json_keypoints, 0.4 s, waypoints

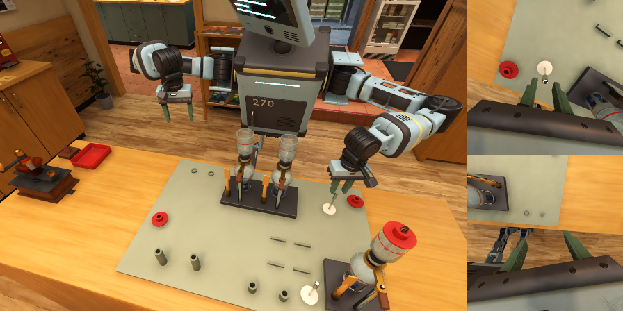R 373 -326 290, 1 1 -100, 30 -95 0, 72. L 448 265 134, 0 -1 -100, 25 -97 1, 30. Base. Camera 1006 38 750, -71 -18 -68, -24 97 -1
{"right": {"points": [372.0, -326.3, 410.1, 359.0, -281.6, 290.3, 386.5, -369.6, 290.0]}, "left": {"points": [447.8, 266.6, 253.6, 454.4, 241.1, 133.9, 442.0, 289.8, 133.3]}, "base": [0.0, 0.0, 0.000]}

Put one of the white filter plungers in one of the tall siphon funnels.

{"right": {"points": [372.1, -326.2, 410.2, 359.1, -281.4, 290.3, 386.7, -369.4, 290.0]}, "left": {"points": [448.1, 265.4, 218.7, 454.8, 240.9, 98.8, 442.1, 289.4, 98.6]}}
